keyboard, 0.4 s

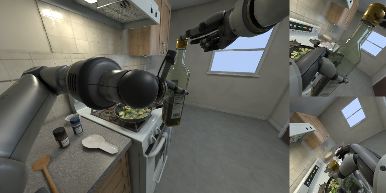R 122 -50 302, -68 22 70, 72 -2 69, 48, tips 13 9 104, 20 70 105, 5 70 105, -8 34 56, -18 33 50. L 115 101 326, 88 34 33, 34 3 -94, 60, tips 12 -3 106, 17 -79 107, 3 -71 106, -11 -74 102, -24 -75 92. Head 28 22. Camera 441, 0 37 93, 100 0 0

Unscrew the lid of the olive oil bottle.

R> a23 f7 w22 i1 x1 L> x15 ring 0 -4 0 little 1 1 0
